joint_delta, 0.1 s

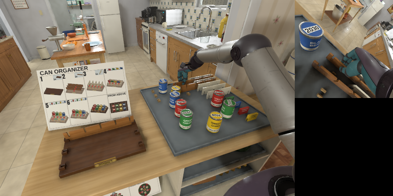R joints 8 60 -5 50 28 37 -38, 793 -78 50, 0 0 -100, 98 18 0, 3, tips 15 36 125, 21 57 126, 4 53 126, -12 51 122, -28 53 109. Torso joints 672. Base. Camera 32 382 528, 79 -22 -57, -30 -95 -5

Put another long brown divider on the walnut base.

R500499500501500501500497t502518493i499491496m500498497r500500500l500500500 B500500500
